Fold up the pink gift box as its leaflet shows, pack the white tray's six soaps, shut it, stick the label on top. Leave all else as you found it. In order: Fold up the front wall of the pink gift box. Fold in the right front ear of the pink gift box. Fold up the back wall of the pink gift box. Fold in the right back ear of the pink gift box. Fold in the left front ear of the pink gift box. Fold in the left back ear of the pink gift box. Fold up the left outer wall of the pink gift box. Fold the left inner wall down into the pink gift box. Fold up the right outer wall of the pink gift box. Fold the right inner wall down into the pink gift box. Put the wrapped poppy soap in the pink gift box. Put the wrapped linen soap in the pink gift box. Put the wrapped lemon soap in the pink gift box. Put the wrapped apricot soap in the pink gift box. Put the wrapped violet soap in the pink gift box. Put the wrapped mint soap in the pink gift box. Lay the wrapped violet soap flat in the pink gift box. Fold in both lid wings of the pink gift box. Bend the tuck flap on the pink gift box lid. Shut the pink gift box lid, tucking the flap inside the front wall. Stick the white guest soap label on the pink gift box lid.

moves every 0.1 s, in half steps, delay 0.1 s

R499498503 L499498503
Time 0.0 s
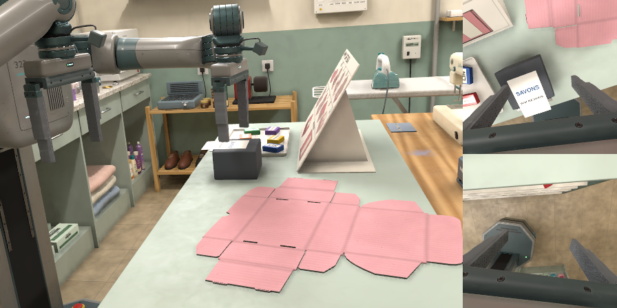C517 R422560467500600500463500407128e374530409 L498574534500600500464500407128e489529615

R499494503 L499494503
R499486503e503490501 L499486503e500488496
R498474504e503478501 L497474502e499478498
R497460502e501462502 L497460502e499462498
R497448502e503452501 L497448502e498450497
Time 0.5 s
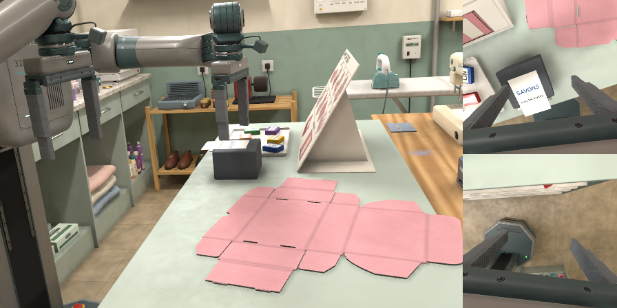C517 R422558467500600500463500407128e374528409 L498572534500600500464500407128e489527615

R498436501e504442502 L499436503e500442496
R499430503e505438501 L499430503e500438496
R499434503e505442501 L499434503e500444496
R498446504e505454501 L499448503e499452498
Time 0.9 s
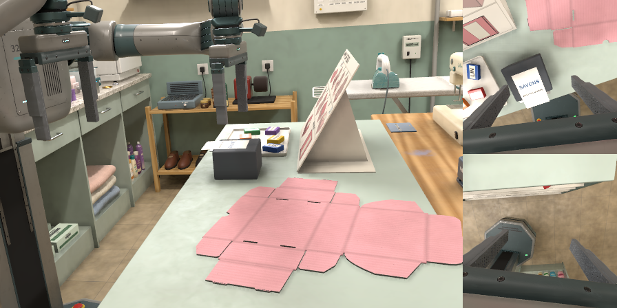C517 R422548467500600500463500407128e374518409 L498562534500600500464500407128e489518615

R498454504e504460502 L499456503e499458498
R499448503e504454502 L499450503e501454497
R499452503e503456501 L498452504e498454497
R499450503e503454501 L497448502e499454498
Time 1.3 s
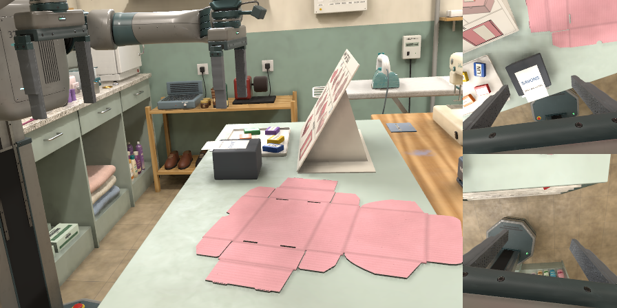C517 R422539467500600500463500407128e374509409 L498553534500600500464500407128e489509615

R498450504e503454501 L497450502e499452498
R499446503e503450501 L499448503e500450496
R498448504e503452501 L499448503e498450497
R499446503e503450501 L499446503e499452498
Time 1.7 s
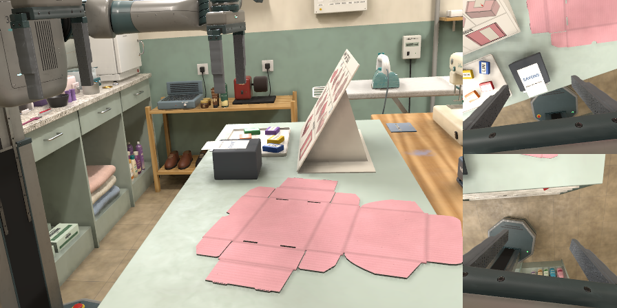C517 R422530467500600500463500407128e374501409 L498544534500600500464500407128e489500615

R498446504e503450501 L498446504e499450498
R499444503e503448501 L498444504e500446496
R498446504e503450501 L498446504e500446496
R499452503e500454500 L498452501e500450496
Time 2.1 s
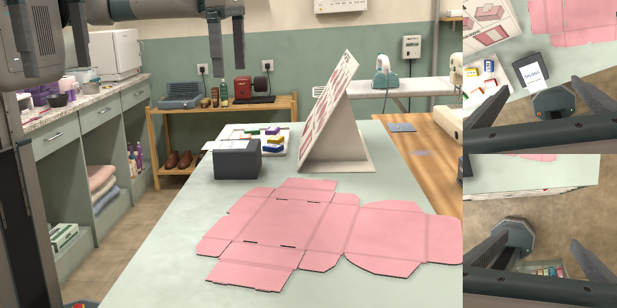C517 R422521467500600500463500407128e374491409 L498535534500600500464500407128e489491615

R498462504e500462500 L498464501e499462498
Re501476502 L499478503
R497490502
hold
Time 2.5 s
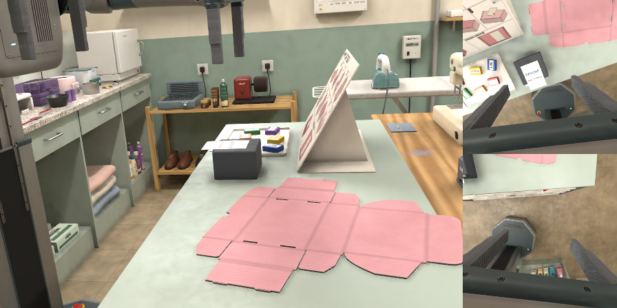C517 R422514468500600500463500407128e374484409 L498529534500600500464500407128e489484615

hold
hold
R507498535500526500476e523470507 L465482539500502500494e501462541
R515500568500552500460e540438513 L434470577501504502487e499426584
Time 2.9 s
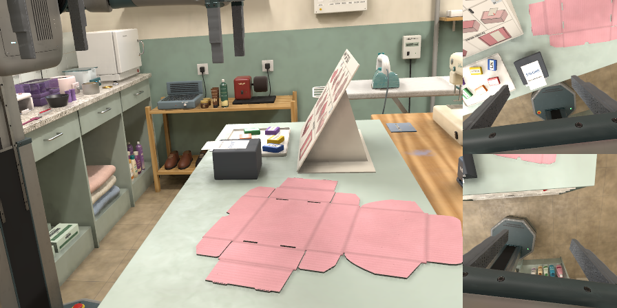C517 R422514467500600500463500407128e374483409 L498528534500600500463500407128e489482617

R520502593499572498460e554412524 L411460609500504504500e495402612
R519502598499580498460e557406529 L402462621501506506492e486422613
R520504595499586498468e563424535 L399464620502506508500e484450603
R518510589502588499470e570452540 L399470616502506508493e479476598
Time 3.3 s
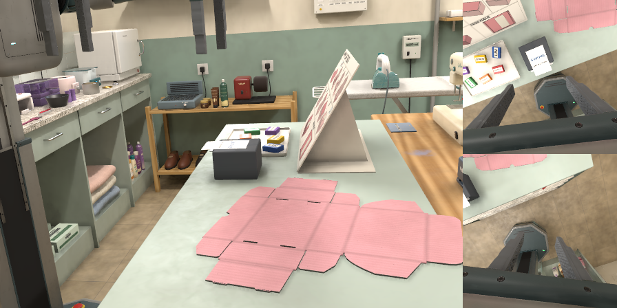C517 R425515480500600499433500426050e381471412 L486523549499600501461500408107e488470632

R519516586502586499500e576472546 L400478613503506510500e479490598
R519518582502582499500e573482545 L406486607503506510500
R511512558502558499500 L432492578
R505504532 L462494541
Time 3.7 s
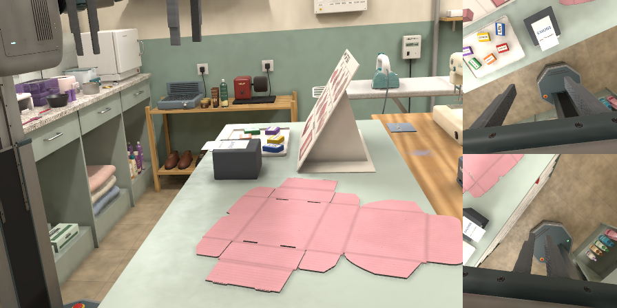C517 R429518495500600499405500469020e394463420 L469519568496600502458500409100e485466650

R499500510
hold
hold
hold
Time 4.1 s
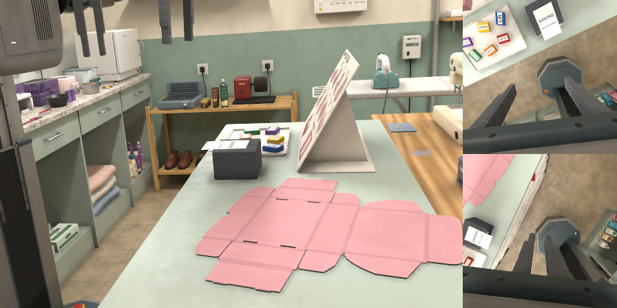C517 R430519499500600499402500482020e397463422 L465519574494600502457499410100e484466654

hold
R495496503 L496498505
R495496503
hold
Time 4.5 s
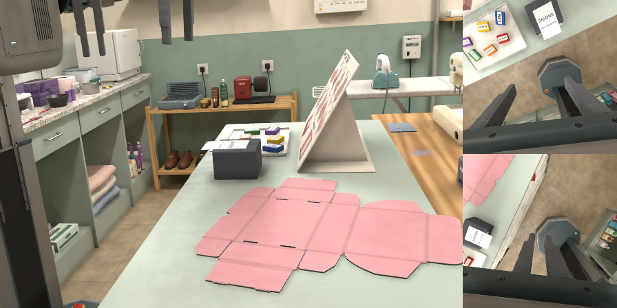C517 R429519499500600500402500482020e397463422 L465519573494600503457500410100e484466654

hold
hold
B501498500
B504493501
B508484504
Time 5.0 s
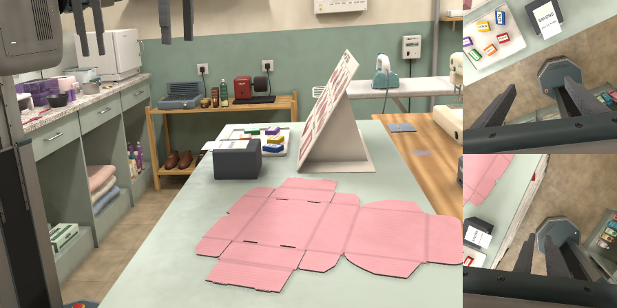C517 R429518499500600500402500482020e397463422 L465519574494600503457500410100e484466654

L497498495 B513475506
B518466507
B522458508
B526452510
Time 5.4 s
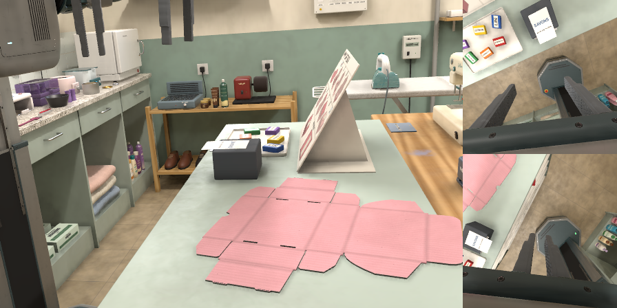C517 R432518490500600499402500480020e400463411 L466519565494600502458499409100e484466644

B528447511
R497498502 B530443512
B532441512
B533440512
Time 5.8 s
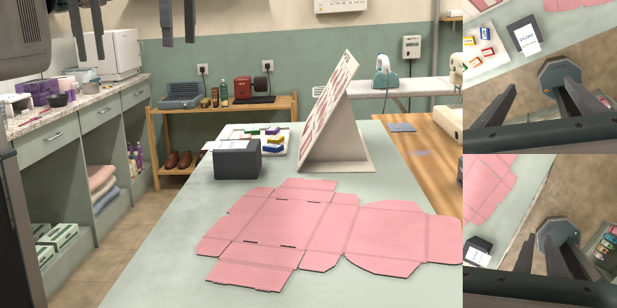C517 R437518467500600500403500477020e409463388 L469519543493600502461500408100e484466624

B532440513
B531441513
B530444511
B527448510
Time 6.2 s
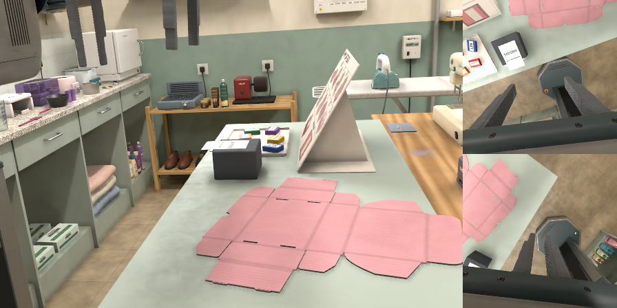C517 R446518438500600500404500473020e422462356 L474519515493600502465500406100e486466594

B524454510
B521461509
B517469506
B512477504
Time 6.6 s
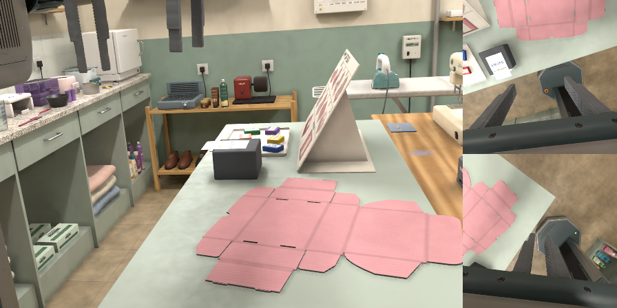C517 R451518421500600500404500471020e428462341 L478519499493600502468500405100e488466582

B507486503
hold
hold
hold
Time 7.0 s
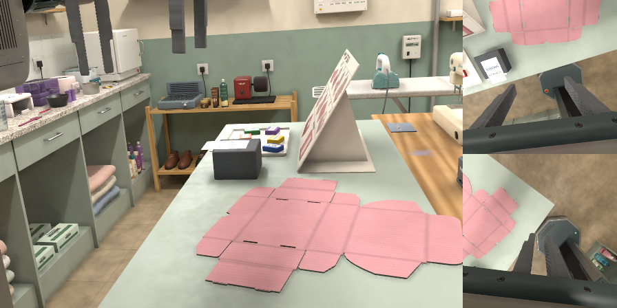C517 R453518415500600500405500470020e431462335 L479519493493600502468500405100e488466576

hold
hold
hold
hold
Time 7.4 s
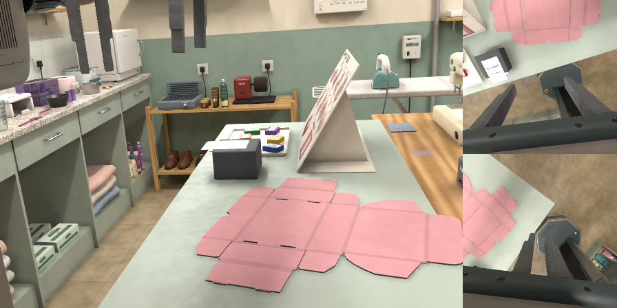C517 R453518415500600500405500470020e431463335 L479519494493600502468500405100e488466575

hold
hold
hold
hold
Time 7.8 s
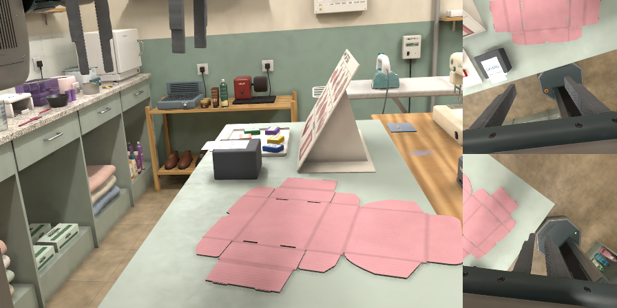C517 R453518415500600500405500470020e431462335 L479519494493600502468500405100e488466575

hold
B500501500
B501509501
B503519503
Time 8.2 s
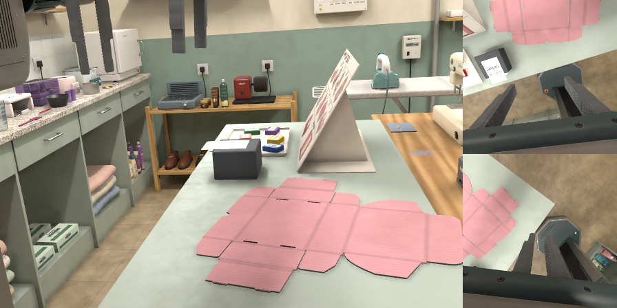C517 R454518415500600500405500470020e431462335 L479519494493600502469500405100e488466576

B504523503
B503516502
hold
hold
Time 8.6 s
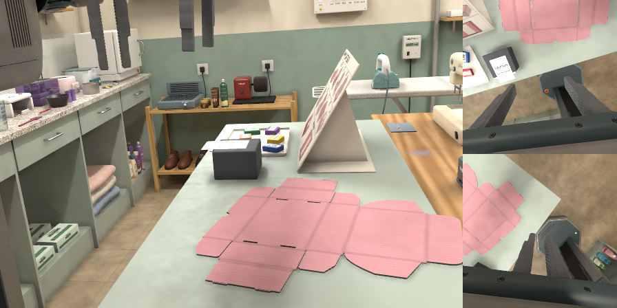C517 R458518426500600499405499469020e436462343 L484519504493600501469499405100e491466584

hold
hold
hold
hold
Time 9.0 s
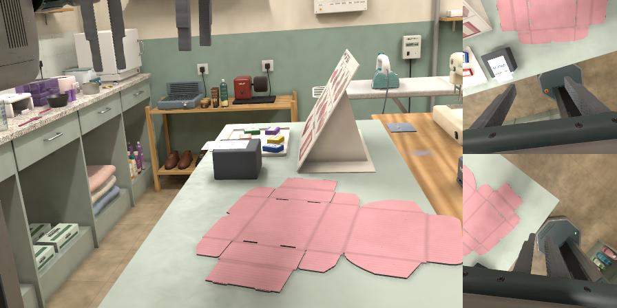C517 R456518422500600500405500469020e435463342 L482518500494600502469500405100e491466583

hold
hold
hold
hold
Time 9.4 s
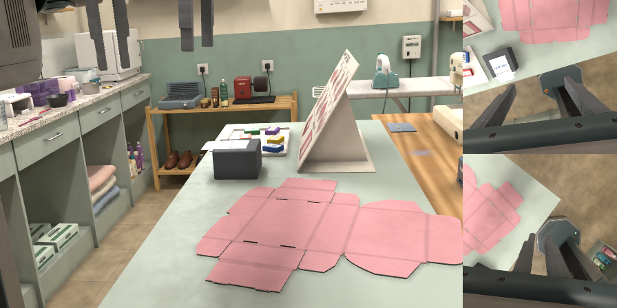C517 R457518424500600500405500469020e436462343 L482519502493600502469500405100e491466584

hold
hold
L534536480501502502500
R501504506500502500496 L571574455502504503500
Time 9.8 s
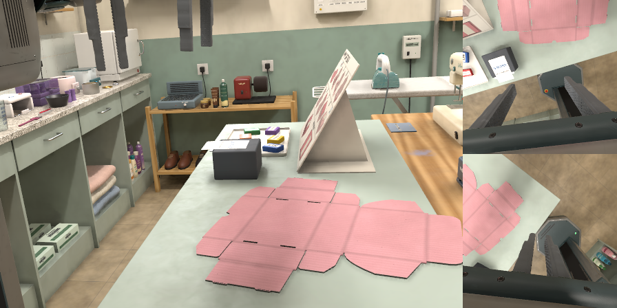C517 R457518423500600500405500469020e435462342 L483519501493600502469500405100e491466584

R520536530500516500500 L598604437503504505500
R543572556500532500496 L606612432503504505500
R557598580500542500500 L608614431501506506500
R563604590500546500497 L608614436500506504500
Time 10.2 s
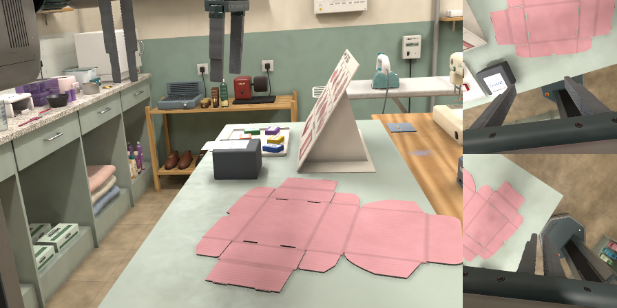C517 R462526429500600500402500480012e440465346 L499536491489599504467500406100e496476574

R562606593502546499500 L606612435502506503500e522556408
R560608592501548497500e566566584 L603614434501504502500
R553612589501548497500 L592622436501504502500
R548614588501548497491 L577632442501504502500
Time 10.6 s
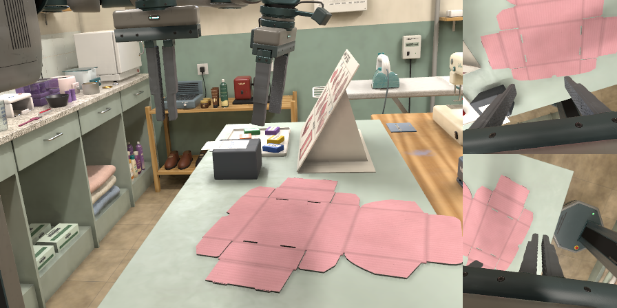C517 R473545445499600499400499508009e453477361 L517556479484599506464500407100e500486558

R537620585501546497500 L552650455
R526626582501542497500 L532654464
R515630580502528496500 L515644475
R510634575502514496500 L508622482
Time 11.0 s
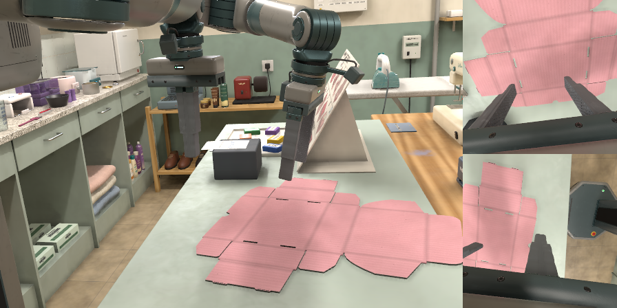C517 R480569461499600499407499536000e463494379 L527585471482598507462500407100e499503541

R505638560 L503592489e488548465
R503636540 L501568495
R501598521501500497500 L499546498
R500550507 L499532498
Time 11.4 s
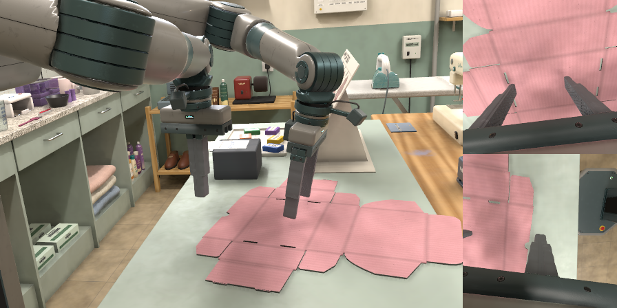C517 R481592469499600499407499538000e463509388 L528599470483598507462500408100e497510537

L497520499
L497516499
hold
hold
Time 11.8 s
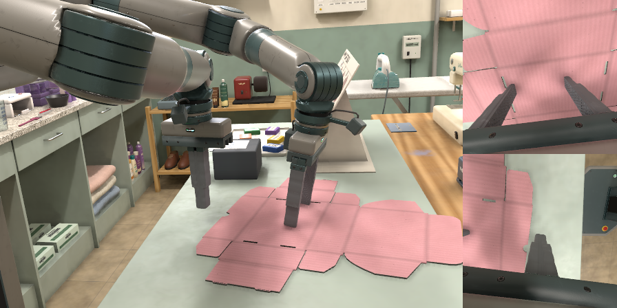C517 R481594469500600500407500538000e462510388 L528601470484599506462500407100e497512536

hold
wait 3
R501500497
hold
hold
